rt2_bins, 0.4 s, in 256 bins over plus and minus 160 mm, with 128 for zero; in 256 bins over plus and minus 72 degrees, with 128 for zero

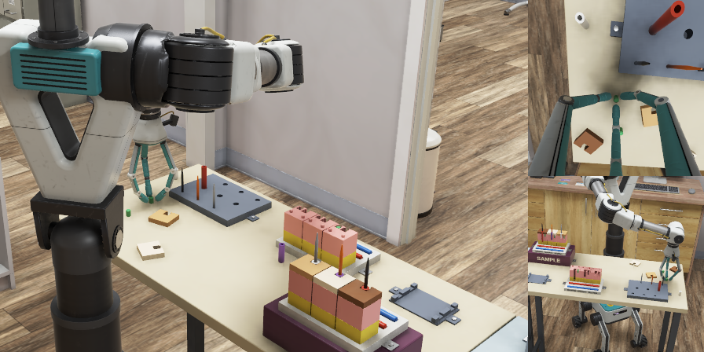R 526 48 20, 0 0 -100, -86 -52 0, 20, tips 0 -17 199, 14 8 200, -14 8 200. Base. Camera -1150 -524 902, 89 16 -42, 19 -98 3

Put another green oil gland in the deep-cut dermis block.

0 129 128 127 128 128 128 255 128 132 128 124 126 128 132 126 128 128 128 128
